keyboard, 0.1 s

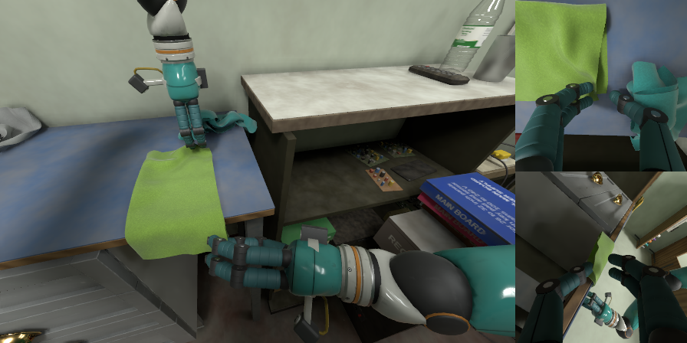R -47 244 126, -96 10 24, -24 -72 -65, 20, tips 0 -19 145, 12 18 146, -12 18 147. L -133 201 355, 0 100 1, -24 -1 97, 23, tips 0 21 145, 12 -19 146, -12 -19 146. Base. Head 0 40. Camera 1053, 0 64 77, 100 0 0

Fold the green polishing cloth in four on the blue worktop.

R> d8 f1 s2 L> a2 r7 w2 x1
